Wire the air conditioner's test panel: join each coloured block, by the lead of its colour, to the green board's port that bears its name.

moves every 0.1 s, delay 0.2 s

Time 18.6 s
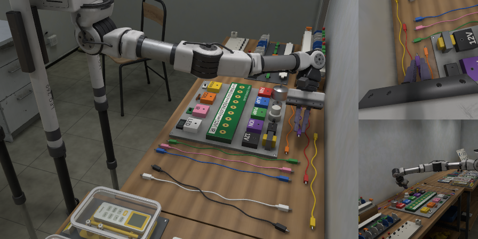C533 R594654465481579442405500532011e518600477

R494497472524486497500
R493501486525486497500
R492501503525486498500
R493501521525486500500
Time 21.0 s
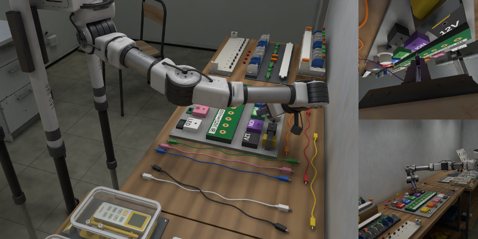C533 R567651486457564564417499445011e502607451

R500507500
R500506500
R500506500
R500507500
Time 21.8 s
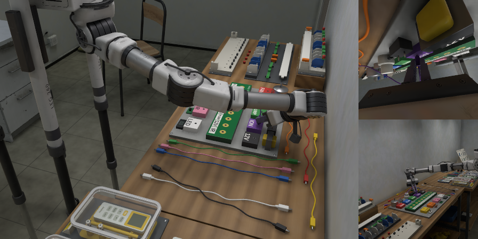C533 R567658486457563564417500445011e503610453

hold
hold
R501506500
R501501500
R501500500
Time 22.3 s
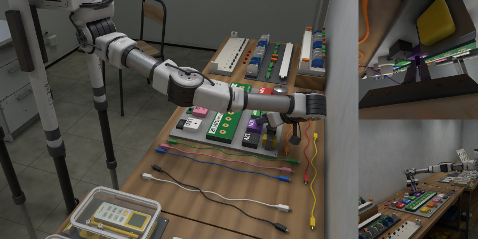C533 R567658486457562565417500445011e504610454

hold
hold
R501499500500500500511
hold
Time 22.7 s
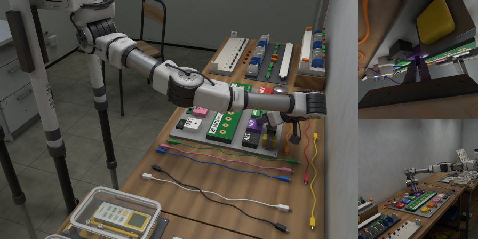C533 R567658486457563564417499445011e503610453

hold
hold
hold
hold
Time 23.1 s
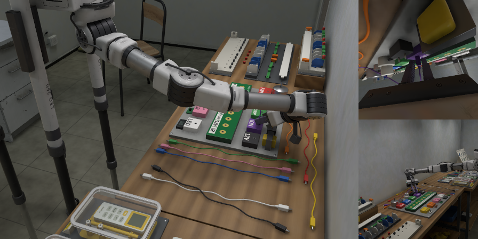C533 R567658486457563564417499444022e504610453

R500493499
R502480497
R505471498497497498500
R510469503494492495500
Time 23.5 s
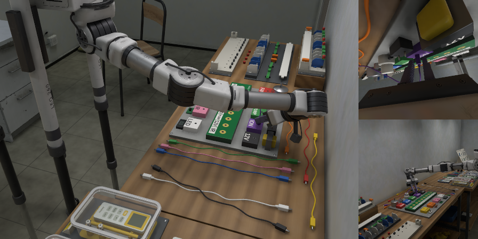C533 R568656486457563564417499445022e504609453

R514477510491486492500
R517490515488481489500
R518499518487479486500
R518501518488478484500
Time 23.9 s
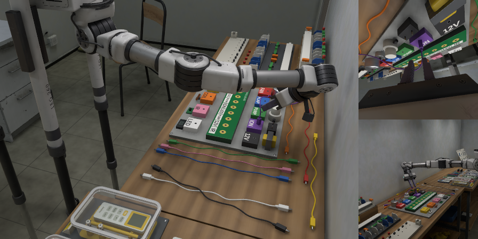C533 R572645488454573550426500433022e508600457

R518500518489478483500
R519500519490478482500
R519501519492478482500
R518501519494479481500
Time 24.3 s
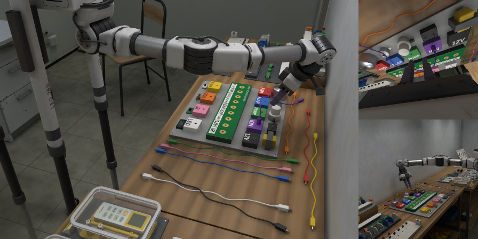C533 R580645496462590521451500413022e514592466

R519500519496479481500
R519500519497478480500
R519501520498478480500
R518500520500479480500
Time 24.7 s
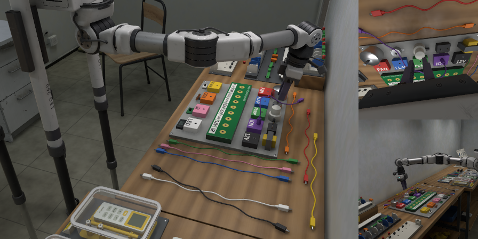C533 R589645504485599504482501402022e514587467

R519500519502479480500
R519500520504478480500
R519501520505478480500
R518500521507479481500
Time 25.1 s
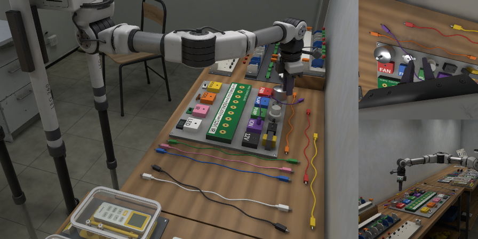C533 R597645513514599504515501401022e512586463

R518500520509479482500
R519500521510478482500
R519500521511478482500
R518500521512479483500
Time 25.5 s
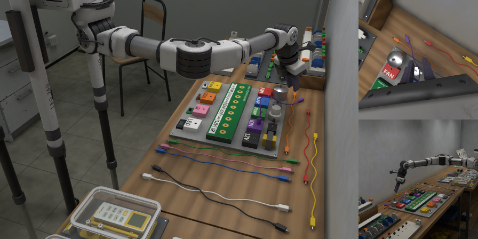C533 R605645521537590522546502411022e509591458

R516506518512481486500
R513518515511485489500
R508525510507490493500
R503526504503495497500
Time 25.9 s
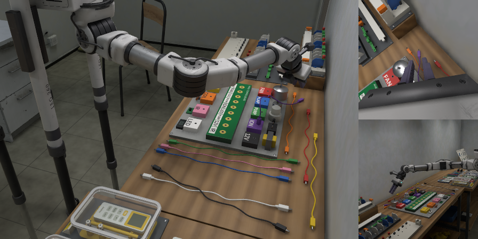C533 R612646528546576545569501427022e507604456

R500518501
R500509500
R500502500
hold
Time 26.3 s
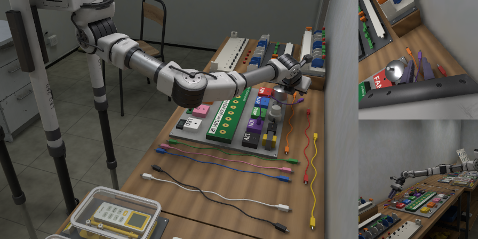C533 R614656531546570554575501434022e506614459

hold
hold
hold
R500500499
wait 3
R500500500500500500516
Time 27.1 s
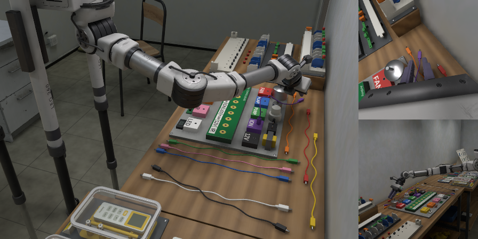C533 R614656531546570554575501434022e506614459

hold
hold
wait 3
R502502502
R506506504
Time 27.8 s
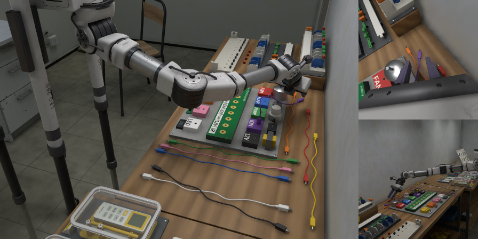C533 R614656531546570554575501434038e506614459

R511510508500501500500
R516512511
R516515511500501499500
R512520508499501499500
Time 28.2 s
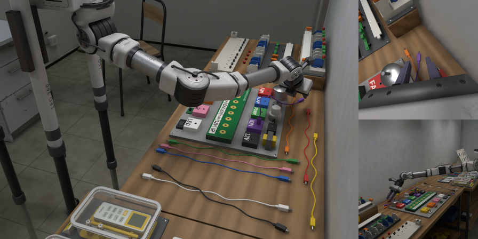C533 R617659533546570554575501434038e508615462

R506520505499501499500
R503515502
R501509500
R500504500
